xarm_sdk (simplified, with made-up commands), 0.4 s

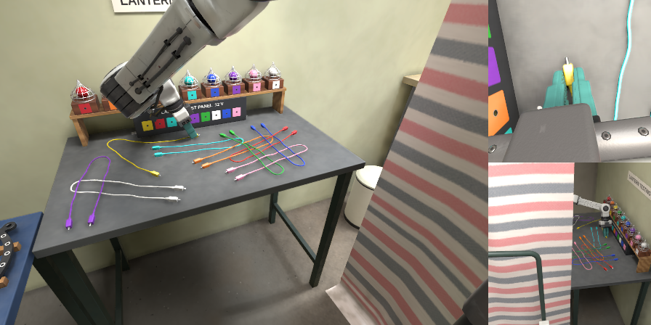R 865 26 838, 3 -38 -93, -100 -7 0, 12. Base. Camera -33 187 1309, 76 -33 -56, -39 -92 1
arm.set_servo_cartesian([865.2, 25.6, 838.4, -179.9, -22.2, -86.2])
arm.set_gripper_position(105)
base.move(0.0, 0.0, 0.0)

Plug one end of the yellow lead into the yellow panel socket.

arm.set_servo_cartesian([865.4, 25.7, 846.0, -179.9, -22.2, -86.2])
arm.set_gripper_position(0)
